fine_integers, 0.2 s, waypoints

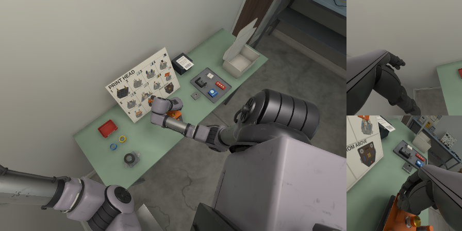R 337 -412 931, 1 0 -100, -46 -89 -1, 13, tips 14 33 124, 22 61 125, 5 61 125, -12 43 56, -28 40 51. L 607 141 1349, 0 0 -100, -100 0 0, 96, tips 15 12 123, 26 -105 124, 5 -106 125, -16 -106 122, -40 -102 103. Base. Head -66 68. Camera 183 -52 1764, 15 -34 -93, -92 -40 0
33673,-41231,93126,-30474,7387,-165,1307,1444,3273,12443,2170,6109,12530,500,6052,12526,-1183,4345,5554,-2777,4025,5062,60658,14057,134925,-22199,22208,-15,9600,1504,1196,12310,2592,-10541,12444,500,-10618,12530,-1612,-10637,12167,-3972,-10202,10318,0,0,0,-11583,11854

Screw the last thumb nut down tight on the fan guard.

33565,-41267,93226,-28943,12064,14,14,1709,5051,11860,2077,5284,12315,500,5299,12216,-1164,4355,5556,-2736,3953,5119,60647,14030,134914,-22207,22222,-11,9600,1500,1195,12310,2592,-10540,12445,500,-10616,12531,-1612,-10637,12167,-3972,-10201,10319,-7,-8,-1,-11583,11854
